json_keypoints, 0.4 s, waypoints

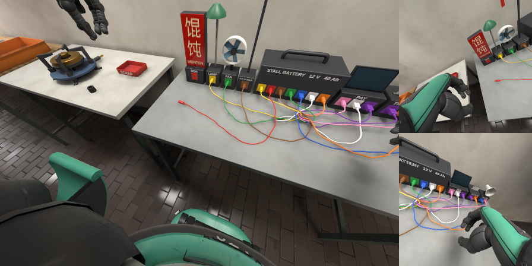R 471 -336 169, 9 6 -99, 87 -49 5, 19, tips 15 30 125, 23 64 125, 6 63 125, -10 40 66, -21 39 60. L 396 394 358, 0 -1 -100, -96 -27 0, 19, tips 15 -29 124, 24 -63 125, 6 -64 125, -10 -40 66, -21 -39 59. Base. Head 21 46. Camera 134 30 451, 54 25 -80, 36 -93 -5
{"right": {"points": [459.6, -343.3, 288.6, 453.8, -326.9, 168.3, 487.3, -345.8, 170.3], "thumb": [14.7, 30.0, 124.6], "index": [23.5, 63.8, 125.0], "middle": [6.3, 63.3, 125.0], "ring": [-10.0, 40.2, 66.1], "little": [-21.4, 39.2, 59.7]}, "left": {"points": [395.7, 394.7, 477.5, 377.0, 388.2, 357.6, 414.7, 398.9, 357.5], "thumb": [15.1, -29.4, 124.1], "index": [23.9, -63.4, 125.3], "middle": [6.4, -63.7, 125.2], "ring": [-9.7, -40.2, 66.3], "little": [-20.9, -39.5, 59.0]}, "base": [0.0, 0.0, 0.000], "head": [0.371, 0.801]}

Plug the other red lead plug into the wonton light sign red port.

{"right": {"points": [459.7, -344.5, 288.1, 453.9, -327.8, 167.8, 487.5, -346.8, 169.8], "thumb": [14.9, 30.0, 124.3], "index": [23.5, 64.0, 125.1], "middle": [6.3, 63.5, 125.1], "ring": [-10.1, 40.6, 65.5], "little": [-21.6, 39.2, 59.7]}, "left": {"points": [396.0, 393.3, 477.9, 377.3, 387.0, 357.9, 414.9, 397.7, 357.8], "thumb": [15.2, -28.7, 124.4], "ring": [-9.8, -40.2, 65.7], "little": [-21.4, -39.5, 58.6]}, "base": [-11.4, 51.6, 0.025], "head": [0.369, 0.801]}
